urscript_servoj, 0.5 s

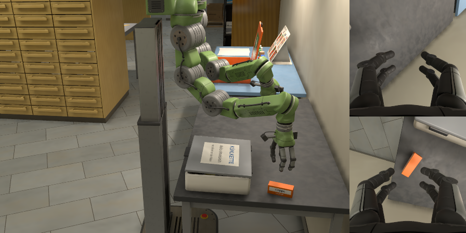R joints 32 1 41 66 129 135 -7, 467 -436 154, 2 -1 -100, -25 97 -2, 55, tips 18 -36 147, 18 36 147, -18 36 147, -18 -36 147. L joints -52 17 43 52 70 162 18, 476 -91 275, 33 47 -82, 47 67 57, 56, tips 18 36 147, 18 -36 146, -18 -36 146, -18 36 146. Torso joints 847. Base. Camera 197 -1777 939, -10 91 -40, 99 10 -3
servoj([0.5514, 0.0210, 0.7175, 1.1499, 2.2587, 2.3636, -0.1181]) # right
rq_move(143) # right
set_thumb([0.018, -0.036, 0.147]) # right
set_index([0.018, 0.036, 0.147]) # right
set_middle([-0.018, 0.036, 0.147]) # right
set_ring([-0.018, -0.036, 0.147]) # right
servoj([-0.9157, 0.2943, 0.7573, 0.9041, 1.2154, 2.8233, 0.3224]) # left
rq_move(142) # left
set_thumb([0.018, 0.036, 0.147]) # left
set_index([0.018, -0.036, 0.146]) # left
set_middle([-0.018, -0.036, 0.146]) # left
set_ring([-0.018, 0.036, 0.146]) # left
set_torso([0.847])
set_base([0.000, 0.000, 0.0000])

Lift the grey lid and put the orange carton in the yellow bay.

servoj([0.5249, 0.0936, 0.5568, 1.1955, 2.2788, 2.3363, 0.4946]) # right
rq_move(142) # right
set_base([0.000, 0.000, -0.0001])
